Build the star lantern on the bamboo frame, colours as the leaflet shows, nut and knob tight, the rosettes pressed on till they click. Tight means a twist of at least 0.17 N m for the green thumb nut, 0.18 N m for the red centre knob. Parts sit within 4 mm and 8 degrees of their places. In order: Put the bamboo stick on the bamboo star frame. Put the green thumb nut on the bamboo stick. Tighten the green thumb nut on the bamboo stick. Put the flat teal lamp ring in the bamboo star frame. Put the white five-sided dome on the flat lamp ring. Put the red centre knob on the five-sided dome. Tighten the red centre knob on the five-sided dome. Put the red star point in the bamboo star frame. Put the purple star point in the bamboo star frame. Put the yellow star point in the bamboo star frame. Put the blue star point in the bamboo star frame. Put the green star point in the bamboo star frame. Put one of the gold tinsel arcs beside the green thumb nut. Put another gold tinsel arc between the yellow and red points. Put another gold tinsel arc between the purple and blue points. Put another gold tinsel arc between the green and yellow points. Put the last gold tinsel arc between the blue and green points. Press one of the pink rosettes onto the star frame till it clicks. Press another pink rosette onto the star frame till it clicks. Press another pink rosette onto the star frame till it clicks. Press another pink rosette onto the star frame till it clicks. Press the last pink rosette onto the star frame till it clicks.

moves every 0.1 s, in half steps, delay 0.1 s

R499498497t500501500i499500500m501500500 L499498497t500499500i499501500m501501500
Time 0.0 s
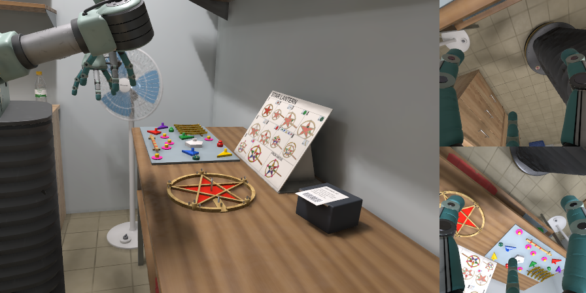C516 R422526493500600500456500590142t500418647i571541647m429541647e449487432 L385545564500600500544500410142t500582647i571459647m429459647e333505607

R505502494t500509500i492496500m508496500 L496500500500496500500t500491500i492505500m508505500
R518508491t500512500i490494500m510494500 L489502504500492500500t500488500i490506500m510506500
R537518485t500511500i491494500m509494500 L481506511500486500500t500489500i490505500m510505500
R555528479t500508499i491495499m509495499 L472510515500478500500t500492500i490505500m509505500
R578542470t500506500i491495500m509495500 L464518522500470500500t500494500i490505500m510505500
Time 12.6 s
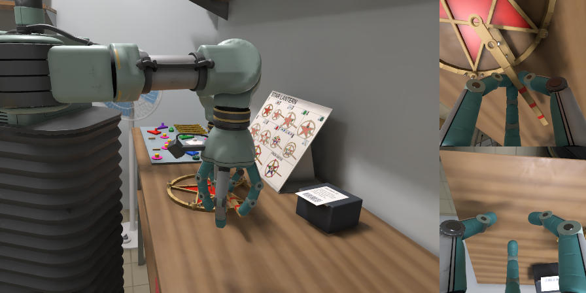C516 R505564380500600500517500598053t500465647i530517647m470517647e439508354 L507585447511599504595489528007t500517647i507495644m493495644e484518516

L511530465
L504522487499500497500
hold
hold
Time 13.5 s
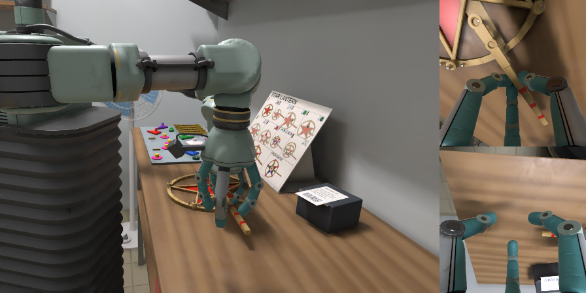C516 R505564380500600500517500598053t500465647i530517647m470517647e440508354 L509590440512599504595487528007t500517647i507495644m493495644e482522506

L497496505
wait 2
L498500504
L498504504498500499500
L497510505
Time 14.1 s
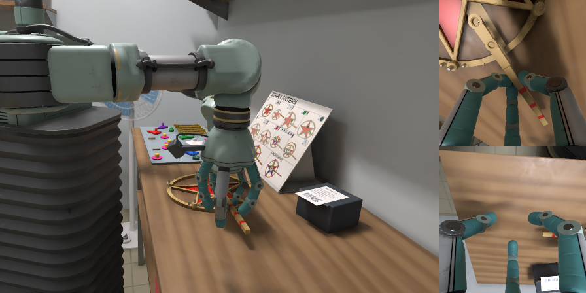C516 R505564380500600500517500598053t500465647i530517647m470517647e440508354 L509590441512599504595487528007t500517647i507495644m493495644e482522506

L497512505496500500500
L498512504
L498512504
L498512504
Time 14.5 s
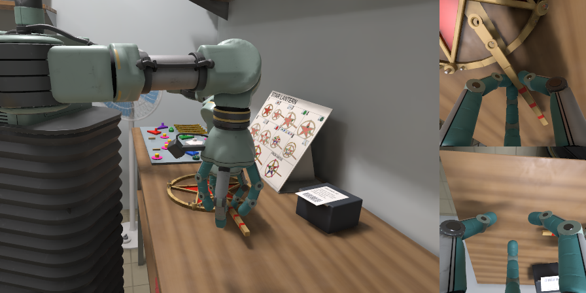C516 R505564380500600500517500598053t500465647i530517647m470517647e440508354 L509592441512599502595488528007t500517647i507495644m493495644e483524508

L498510504
L498510504
L499508502
L497510501
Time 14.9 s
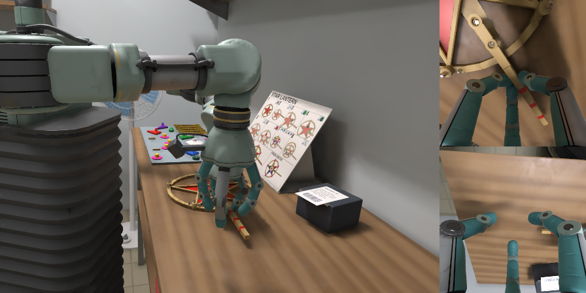C516 R505564380500600500517500598053t500465647i530517647m470517647e440508354 L509595441512599502595488528007t500517647i507495644m493495644e482525508

L497510501
L496510503
L498510504
L498508504
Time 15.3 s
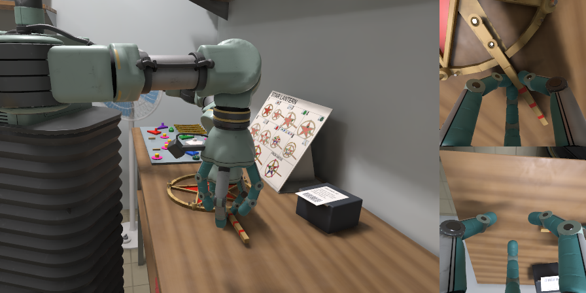C516 R505564380500600500517500598053t500465647i530517647m470517647e440508354 L509597441512599502595488528007t500517647i507495644m493495644e482527507

L499510502
L499508502
hold
L498496504t500486493i491506493m509506493
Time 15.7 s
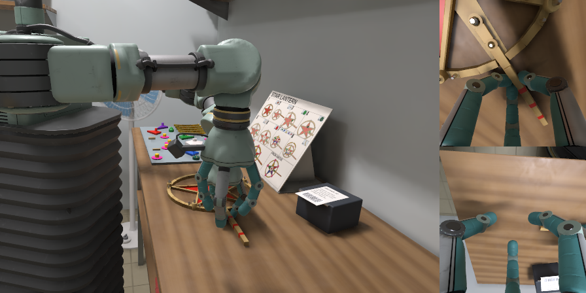C516 R505564380500600500517500598053t500465647i530517647m470517647e440508354 L509598441512599502595488528007t500517647i507495644m493495644e482528507

hold
hold
hold
hold
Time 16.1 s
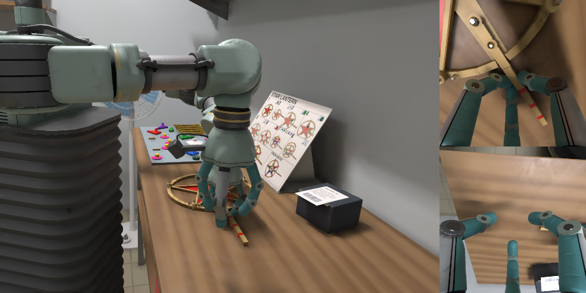C516 R506565380500600500517500598053t500465647i530517647m470517647e440508354 L509599441512599502595488528007t500517647i506494643m494494643e482528507

L497496501
Lt500487494i493507495m507507495
L497498501500502500500t500494497i501502499m499502499
Lt500504499i511496502m489496502
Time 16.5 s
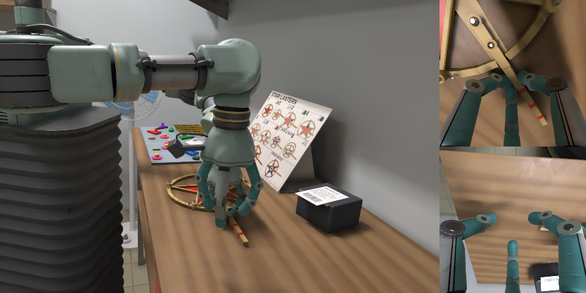C516 R505564380500600500517500598053t500465647i530517647m470517647e439508354 L509598441512599502595488528007t500517647i506494643m494494643e482528507

L498496504t500509500i516494503m484494503
L498490504t500509500i516494503m483494503
L498480504i514494503m486494503
L496466507498498499500t500502500i510495502
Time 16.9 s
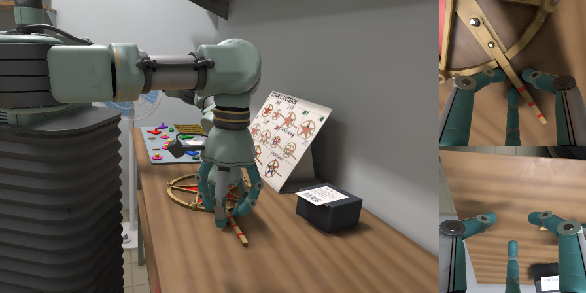C516 R505564380500600500517500598053t500465647i530517647m470517647e440508354 L509598441512599502595488528033t500525646i521489646m479488646e482527507

L493444519498496499500i502498501m499499500
L486432542497494501500i498501500m503501500
L474434574499490502500i496502500
L465448605499486502500
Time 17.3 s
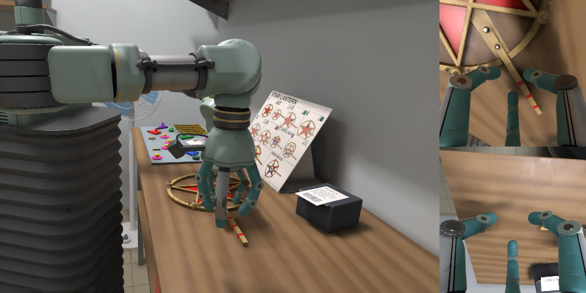C516 R505565380500600500517500598053t500465647i530517647m470517647e440508354 L508589445512599501595488530039t500526646i525486647m476487647e483523511

L458466624499482502500
L458480633496482503500
L455492634498482504500
L455498634498482504500
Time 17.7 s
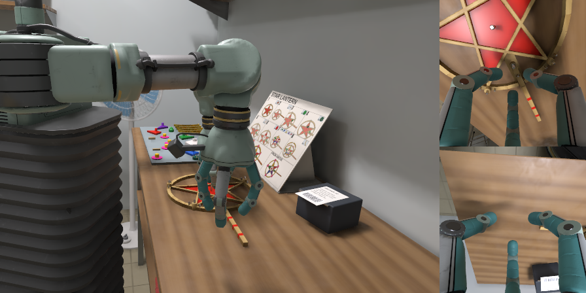C516 R505564380500600500517500598053t500465647i530517647m470517647e440508354 L502584465511599501591489539036t500526646i523487647m477487647e484518531

L455498634498482504500
L457498635498480504500
L457498635498480504500
L455498634498480504500
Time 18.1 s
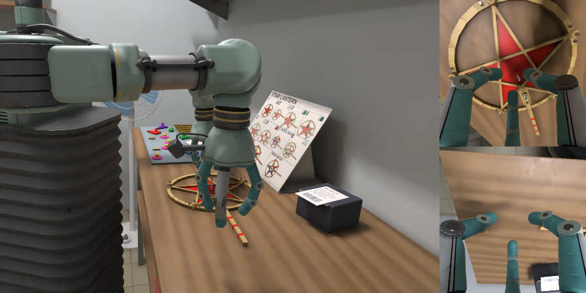C516 R505564380500600500517500598053t500465647i530517647m470517647e439508354 L494584488510600501587491549036t500526646i523487647m477487647e479519554

L455498634498482504500
L455498634498482504500
L455498634501482503500
L456498632501482503500
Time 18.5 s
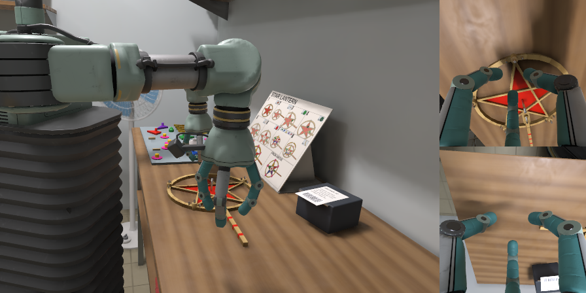C516 R505564380500600500517500598053t500465647i530517647m470517647e440508354 L487584511508600500581493559036t500526646i523487647m477487647e468519576

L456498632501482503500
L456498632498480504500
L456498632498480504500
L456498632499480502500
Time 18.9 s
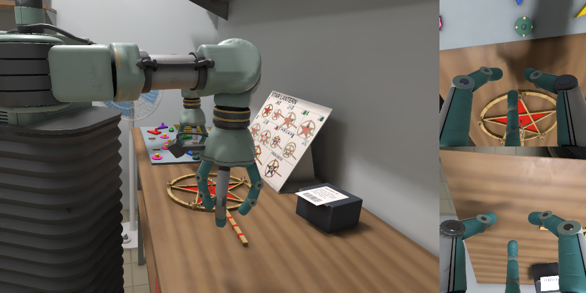C516 R505564380500600500517500598053t500465647i530517647m470517647e440508354 L480584533507600500574495567036t500526646i523487647m477487647e450519595

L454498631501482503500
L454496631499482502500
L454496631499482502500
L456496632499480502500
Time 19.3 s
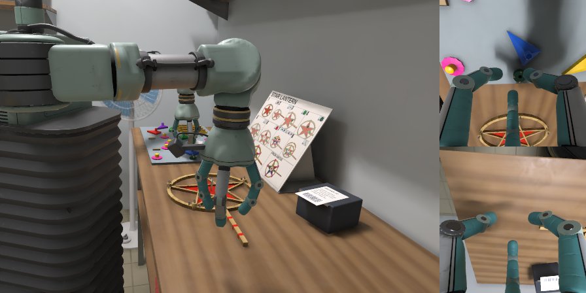C516 R505564380500600500517500598053t500465647i530517647m470517647e440508354 L473584556505600500566496575036t500526646i523487647m477487647e428517608

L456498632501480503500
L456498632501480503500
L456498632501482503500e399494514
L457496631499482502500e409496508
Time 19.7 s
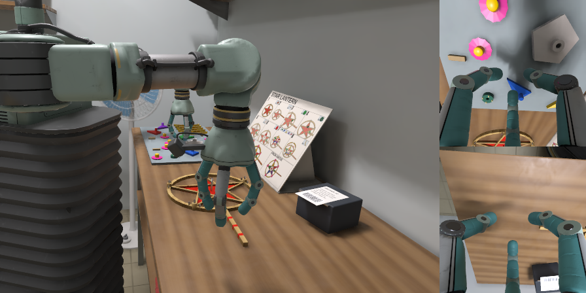C516 R505564380500600500517500598053t500465647i530517647m470517647e440508354 L466584579504600500557498582036t500526646i523487647m477487647e406515614

L455496630499482502500e416498503
L455496630499482502500e431494499
L454498631501482503500e441490497
L454498631501482503500e454496497
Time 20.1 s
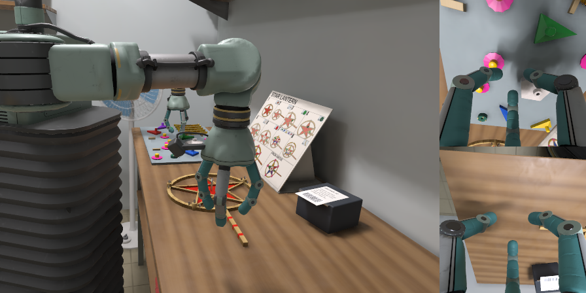C516 R505564381500600500517500598053t500465647i530517647m470517647e440508354 L459584601503600499548499588036t500526646i523487647m477487647e390514615

L456496632501480503500
L458496624501480503500
L462496611502484501500
L468496591502488501500
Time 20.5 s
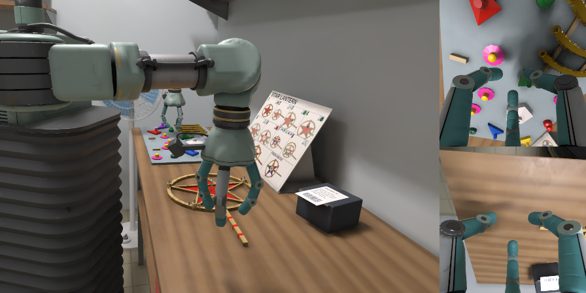C516 R505564381500600500517500598053t500465647i530517647m470517647e440508355 L451584623501600499538500593036t500526646i523487647m477487647e382513615

L475496568502490501500
L482498545
L490498524
hold
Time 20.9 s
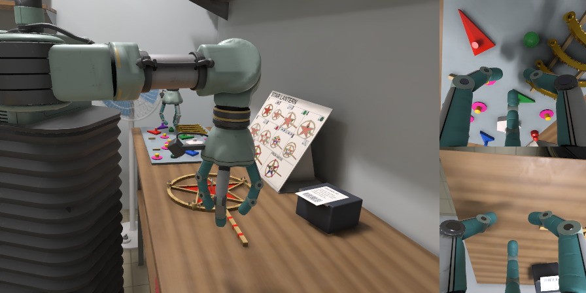C516 R505564381500600500517500598053t500465647i530517647m470517647e440508355 L448584635500600500533500595036t500526646i523487647m477487647e381512615

hold
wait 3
L497496496
L498496495
hold
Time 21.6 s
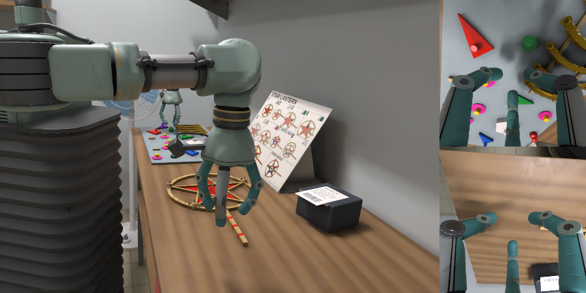C516 R505564381500600500517500598053t500465647i530517647m470517647e440508355 L447584636500600500533500595036t500526646i523487647m477487647e381512615

hold
hold
hold
B497507499
B490519497
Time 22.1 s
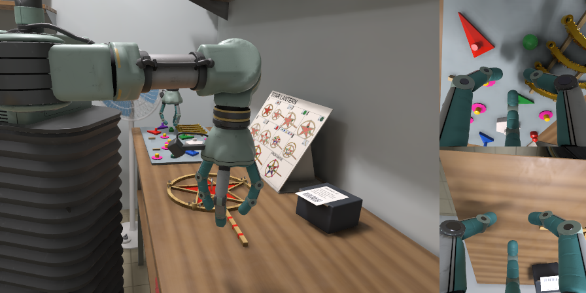C516 R505564381500600500517500598053t500465647i530517647m470517647e440508354 L448584635500600500533500595036t500526646i523487647m477487647e381511615

B484531495
B482534494
B485528495
B492515498
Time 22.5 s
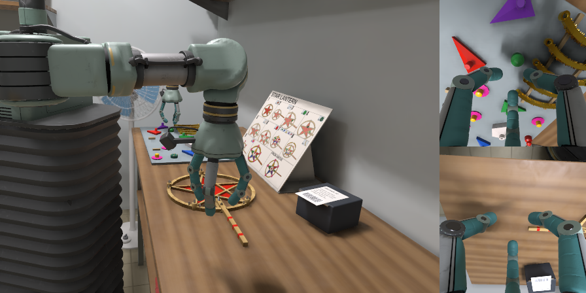C516 R500564392500600500519500598053t500465647i530517647m470517647e435508364 L446584647500600500534500594036t500526646i523487647m477487647e379512625

hold
hold
hold
hold
